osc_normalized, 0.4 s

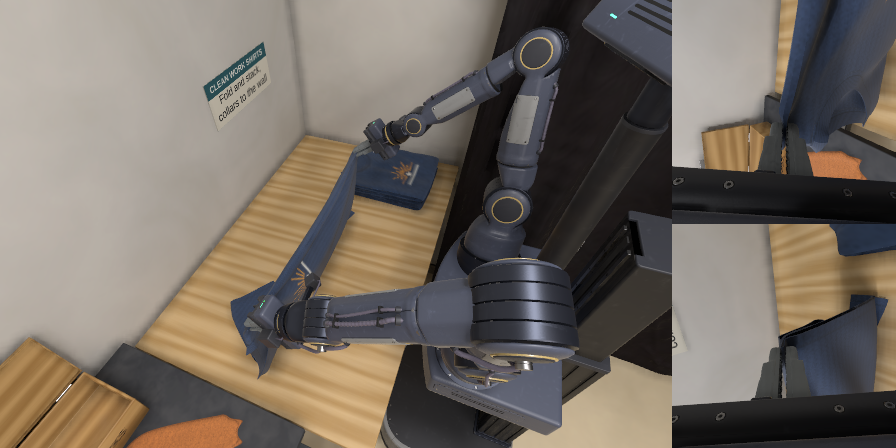R 503 -315 299, 78 0 -63, -63 0 -78, 4. L 503 313 300, 78 -1 -62, -62 0 -78, 4. Base. Camera 181 555 980, 29 -61 -74, -92 -39 -5

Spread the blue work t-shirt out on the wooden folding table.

[0.145, 0.002, 0.002, 0.000, 0.000, 0.000, 0.96, 0.146, 0.002, 0.004, 0.000, 0.000, 0.000, 0.88, -0.148, 0.000, 0.000]
